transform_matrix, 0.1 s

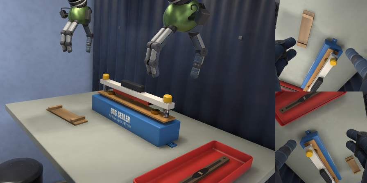R 493 -231 227, -6 2 -100, -93 35 7, 90, tips 0 -54 145, 12 53 147, -12 53 147. L 496 219 227, -7 -2 -100, 94 33 -7, 90, tips 0 54 146, 12 -52 147, -12 -53 147. Base. Camera 83 -554 313, 66 71 -26, 74 -67 7
right matrix: -0.351 -0.934 -0.065 0.493 -0.937 0.350 0.020 -0.231 0.004 0.067 -0.998 0.227; gripper: 0.090; thumb: 0.000 -0.054 0.145; index: 0.012 0.053 0.147; middle: -0.012 0.053 0.147
left matrix: -0.336 0.940 -0.068 0.496 0.942 0.335 -0.021 0.219 0.003 -0.071 -0.997 0.227; gripper: 0.090; thumb: 0.000 0.054 0.146; index: 0.012 -0.052 0.147; middle: -0.012 -0.053 0.147
base: 0.000 0.000 0.000

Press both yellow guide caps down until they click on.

done
